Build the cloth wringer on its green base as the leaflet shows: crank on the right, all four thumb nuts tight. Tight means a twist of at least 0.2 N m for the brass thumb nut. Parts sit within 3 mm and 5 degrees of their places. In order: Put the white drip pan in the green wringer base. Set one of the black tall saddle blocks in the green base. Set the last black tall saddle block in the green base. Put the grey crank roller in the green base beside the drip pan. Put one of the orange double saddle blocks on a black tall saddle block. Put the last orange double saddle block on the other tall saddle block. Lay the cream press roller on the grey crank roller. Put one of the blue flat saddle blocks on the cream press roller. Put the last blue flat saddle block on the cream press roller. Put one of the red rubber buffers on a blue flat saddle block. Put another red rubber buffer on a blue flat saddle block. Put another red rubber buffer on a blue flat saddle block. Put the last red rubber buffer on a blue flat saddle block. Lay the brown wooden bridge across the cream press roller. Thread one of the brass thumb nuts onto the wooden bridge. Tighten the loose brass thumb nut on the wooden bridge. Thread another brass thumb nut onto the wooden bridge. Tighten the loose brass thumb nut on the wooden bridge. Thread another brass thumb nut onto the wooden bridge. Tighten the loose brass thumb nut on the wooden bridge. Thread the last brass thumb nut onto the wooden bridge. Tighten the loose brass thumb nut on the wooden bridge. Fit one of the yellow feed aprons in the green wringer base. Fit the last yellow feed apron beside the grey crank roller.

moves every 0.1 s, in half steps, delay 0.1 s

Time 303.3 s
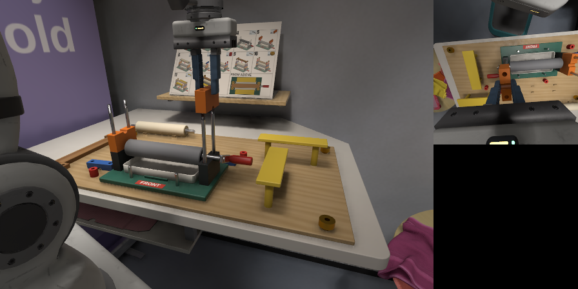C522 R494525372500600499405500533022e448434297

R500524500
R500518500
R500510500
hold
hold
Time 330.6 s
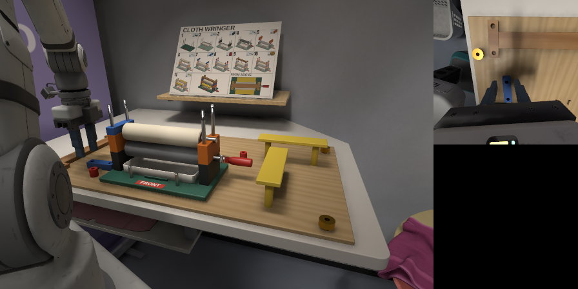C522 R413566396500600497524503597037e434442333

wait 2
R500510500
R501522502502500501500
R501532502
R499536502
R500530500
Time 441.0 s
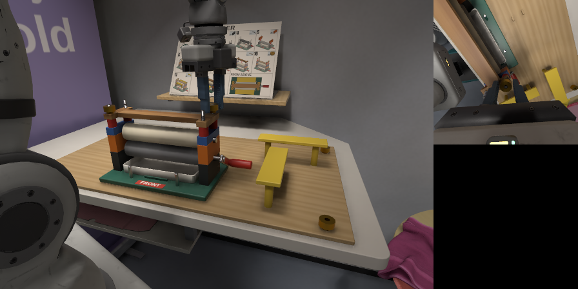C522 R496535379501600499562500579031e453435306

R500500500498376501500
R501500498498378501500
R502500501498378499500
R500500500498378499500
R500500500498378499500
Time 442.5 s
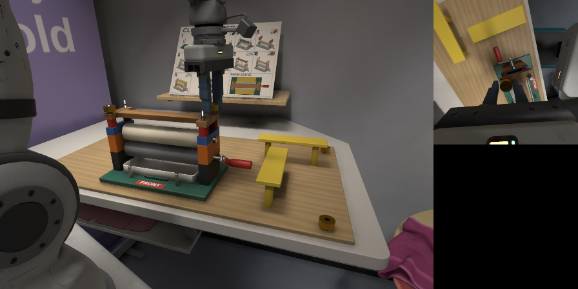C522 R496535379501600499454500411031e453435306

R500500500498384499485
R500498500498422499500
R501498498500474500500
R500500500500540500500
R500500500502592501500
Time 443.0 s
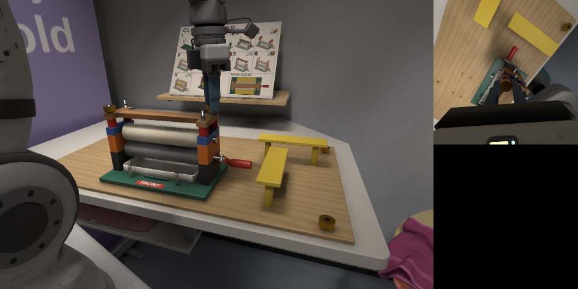C522 R496534379501600499530499405025e453435306

R500500500502618501500
R500500500502624501500
R500500500502624501500
R500500500502624501500
R500500500502624501500
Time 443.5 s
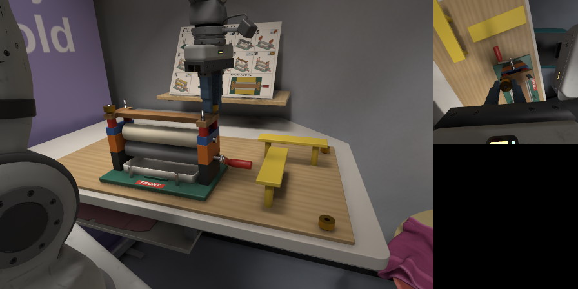C522 R496535379501600499437500422025e453435306

R500500500502624499500
R500500500502624499500
R500500500502624501500
R500500500502624501500
R500500500502624501500
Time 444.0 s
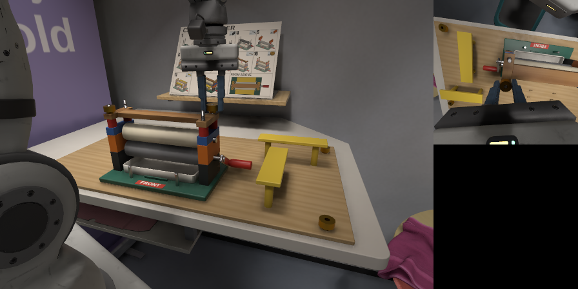C522 R496535379501600499403501523025e453435306

R500500500502624501500
R500500500502622501500
R500500500502622501500
R500500500502624501500
R500500500502624501500
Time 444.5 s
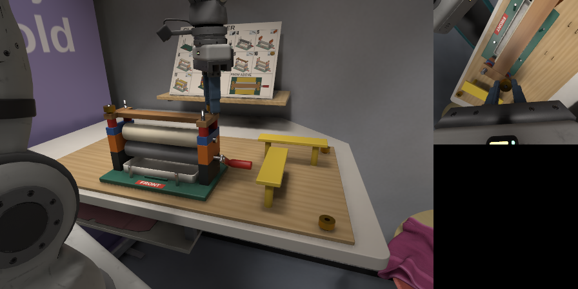C522 R496535379501600499478501598025e453435306

R500500500502624499500
R500500500502624499500
R500500500502624499500
R500500500502624501500
R500500500502624499500
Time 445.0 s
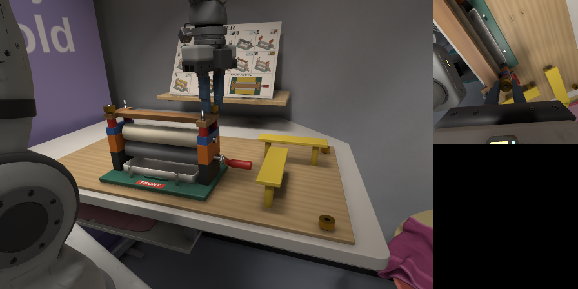C522 R496535379501600499579500562025e453435307

R500500500502624499500
R500500500502614499500
R500500500502574499500
hold
R500500500500504500500
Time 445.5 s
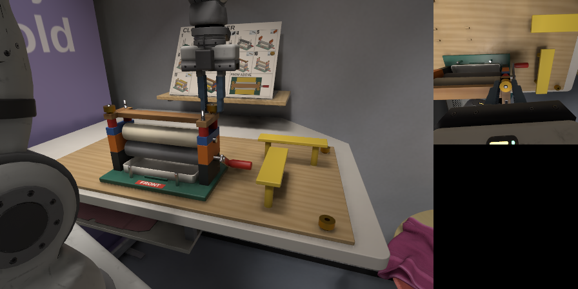C522 R496535379501600499595499469025e453435307

hold
R500500500500500500515
R500500500500498500506
R500500500500488500500
R500500500500448500500
R500500500498406499500
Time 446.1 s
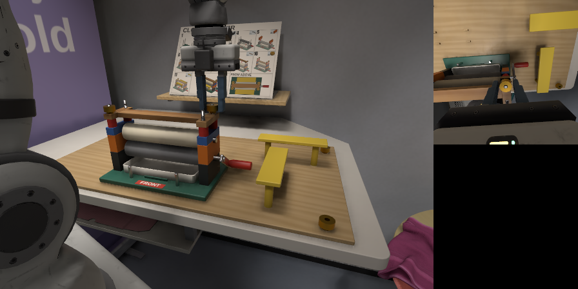C522 R496535379501600499595499470031e453435306

R500498500498382499500
R500498500498378499500
R500500500498378499500
R500500500498378499500
R500500500498378501500
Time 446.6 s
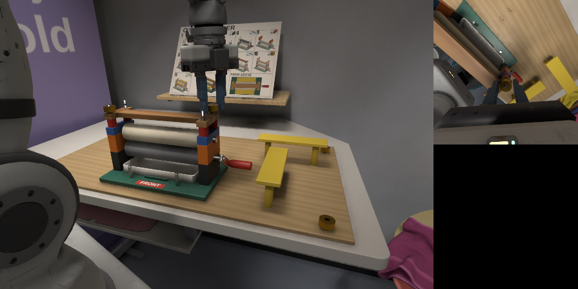C522 R496535379501600499577500563031e453435306

R500500500498378501500
R500500500499378502500
R500500500500376500500
R501500498498376499500
R500500500498378499500
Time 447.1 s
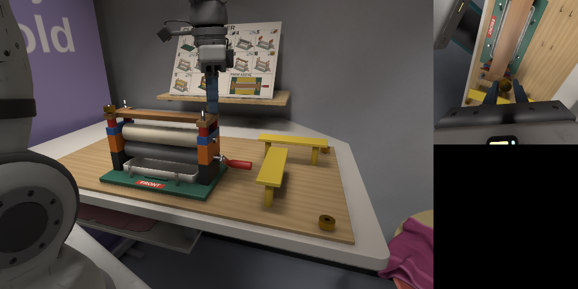C522 R496535379501600499477501597031e453435306

R500500500498378499500
R500498500498378499500
R500498500498378499500
R500500500498378499500
R500500500498378499500
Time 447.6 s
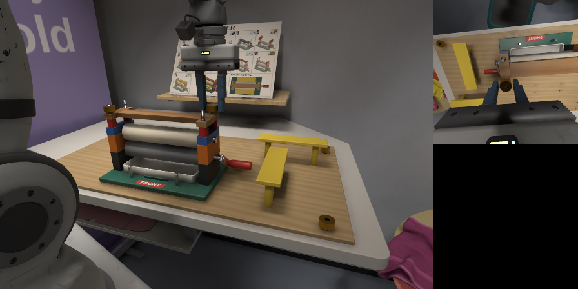C522 R496535379501600499403501523031e453435306

R500500500498378499500
R500500500498378501500
R500500500498378501500
R500500500500378500500
R500500500500378500500
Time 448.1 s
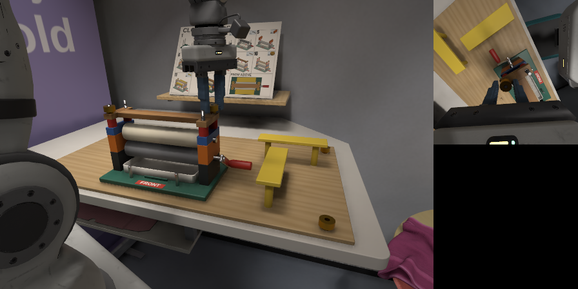C522 R496535379501600499436499423031e453435307

R500500500498378499500
R500500500498384499485
R500500500500422500500
R501498498500474500500
R500498500500540500500
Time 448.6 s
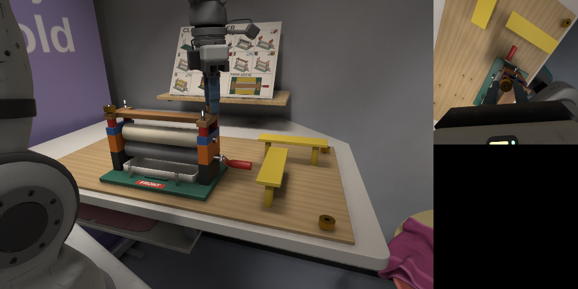C522 R496535379501600499529499404028e453435307

R500500500502594501500
R500500500502618501500
R500500500502624501500
R500500500500624500500
R500500500502624501500
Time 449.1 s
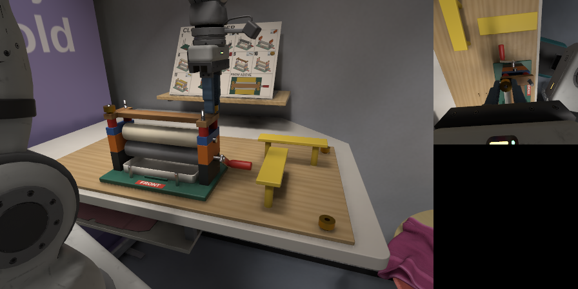C522 R496535379501600499456500410025e453435307

R500500500502624499500
R500500500502624499500
R500500500502624501500
R500500500502624501500
R500500500502622501500
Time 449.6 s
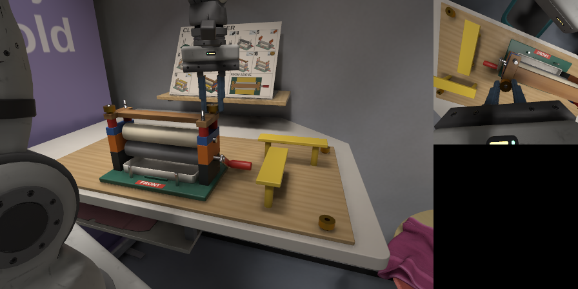C522 R496535379501600499401501490025e453435306

R500500500502622501500
R500500500502624501500
R500500500502624501500
R500500500502624501500
R500500500502624501500
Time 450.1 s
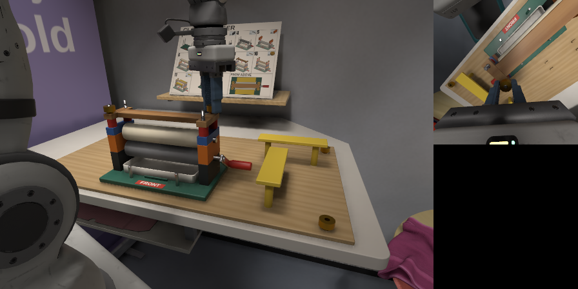C522 R496535379501600499457501590025e453435306

R500500500502624501500
R500500500502624501500
R500500500502624501500
R500500500502624501500
R500500500502624499500
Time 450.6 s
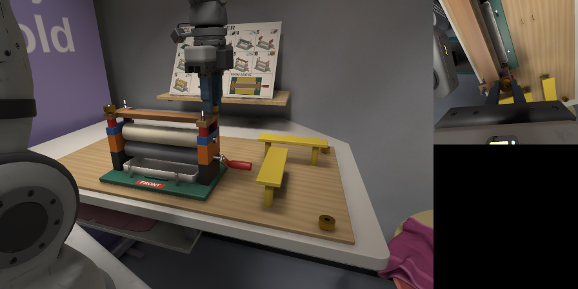C522 R496535379501600499563501578025e453435307

R500500500502624499500
R500500500502622499500
R500500500502614501500
R500500500500574500500
R500500500500530500500
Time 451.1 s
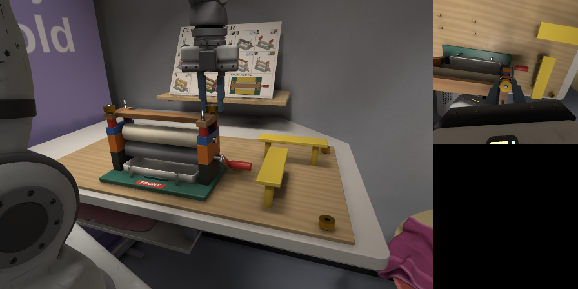C522 R496535379501600499598499480025e453435307

hold
hold
hold
hold
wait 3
R500502500500498500515
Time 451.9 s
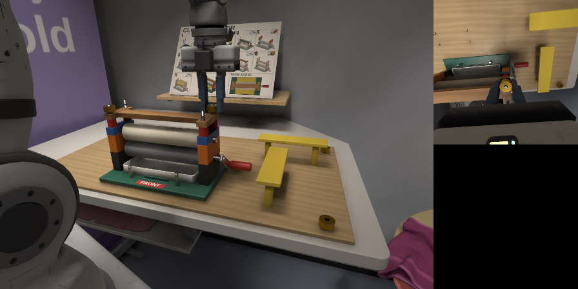C522 R496535379500600499594499467025e453435307

R500502500500488500507
R500500500500448500500
R500498500498404499500
R500500500498382499500
R500500500500378500500
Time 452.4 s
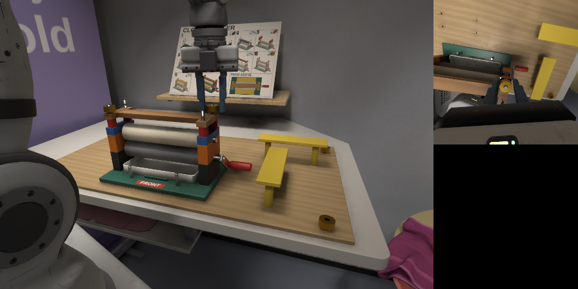C522 R496535379501600499600499502032e453435307

R500500500500378500500
R500498500498378499500
R500500500498378499500
R500500500498378499500
R501500498498378499500
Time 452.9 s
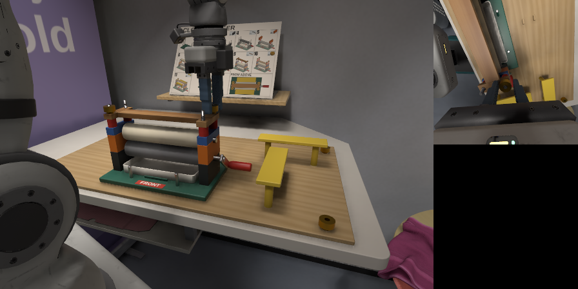C522 R496535379501600499543500590032e453435307

R500500500498378501500
R500500500498378501500
R500500500498376499500
R500500500500376500500
R500500500498378499500
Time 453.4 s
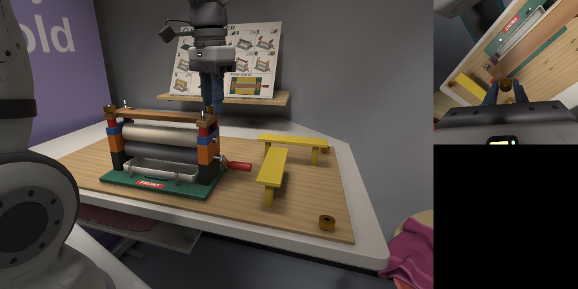C522 R496535379501600499438501578032e453435307

R500500500498378499500
R500498500498378499500
R500498500498378499500
R500500500498378499500
R500500500498378499500
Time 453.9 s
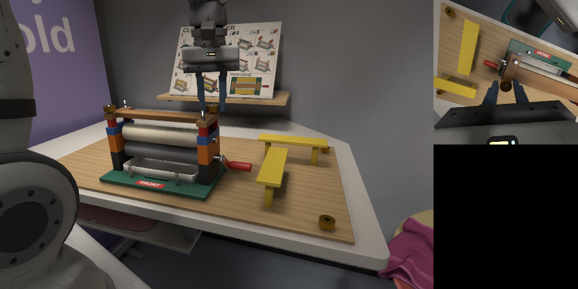C522 R496535379501600499402501479032e453435307

R500500500498378501500
R500500500498378501500
R500500500500378500500
R500500500500378500500
R501500498498384499484
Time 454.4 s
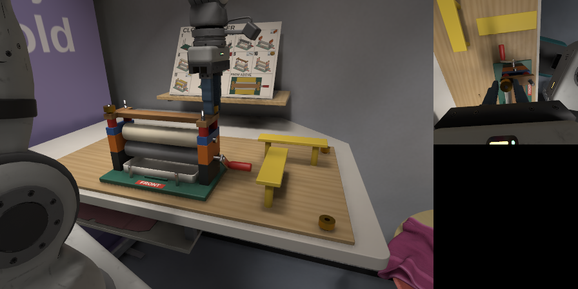C522 R496535379501600499475499403032e453435307

R500500500498422499500
R500500500500474500500
R500498500502540501500
R500500500502594501500
R500500500502620501500
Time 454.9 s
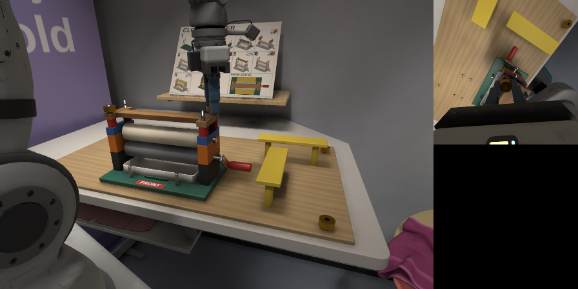C522 R496535379501600499519499402024e453435307

R500500500502624501500
R500500500502624499500
R500500500502624499500
R500500500502622501500
R500500500502622501500
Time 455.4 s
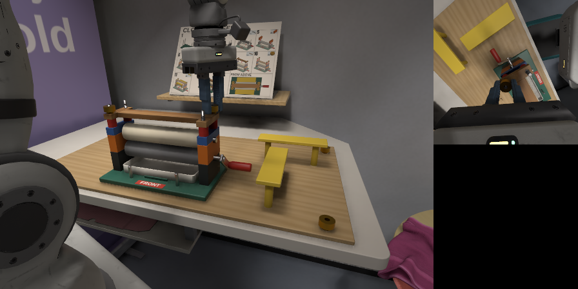C522 R496535378501600499421500439024e453435307

R500500500502624499500
R500500500502624499500
R500500500502624499500
R500500500502624501500
R500500500502624501500
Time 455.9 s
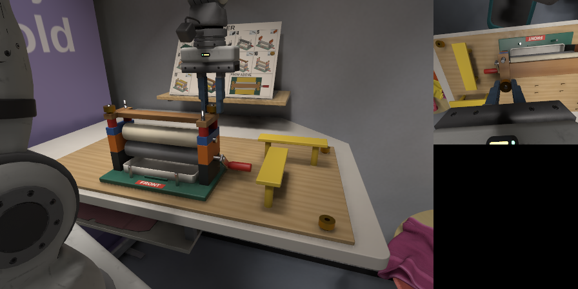C522 R496535378501600499410501544024e453435307

R500500500502624501500
R500500500502624499500
R500500500502624499500
R500500500502622501500
R500500500502622501500
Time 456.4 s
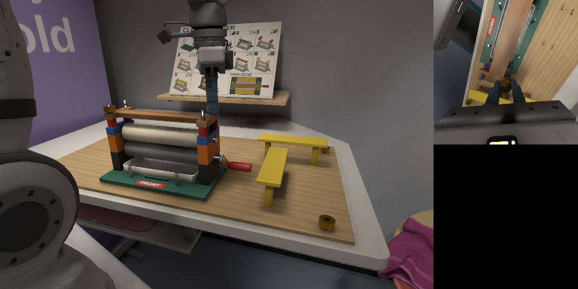C522 R496536379501600499501501600024e453435307

R500500500502624499500
R500500500502624499500
R500500500502624499500
R500500500502624499500
R500500500502624499500
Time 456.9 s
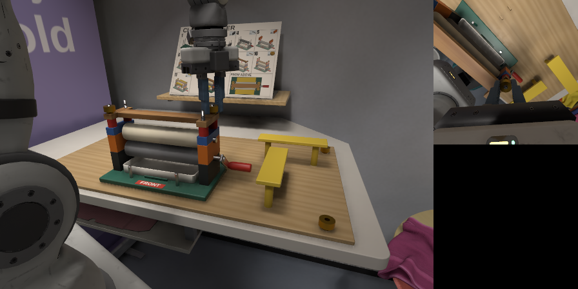C522 R496536379501600498590500543024e453435307

R500500500502616499500
R500500500502574499500
hold
hold
R500500500500500500500
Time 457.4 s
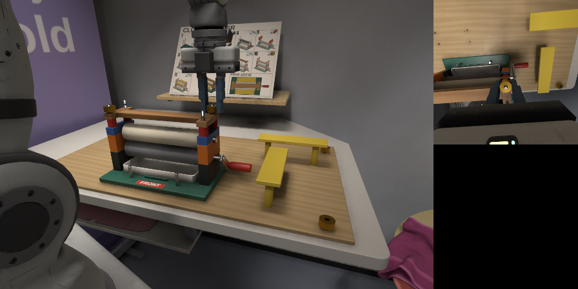C522 R496536379501600499595499467024e453435307

R500500500500500500515
R500500500500498500507
R500500500500488500500
R500498500500448500500
R500498500500406500500
R500500500498384499500
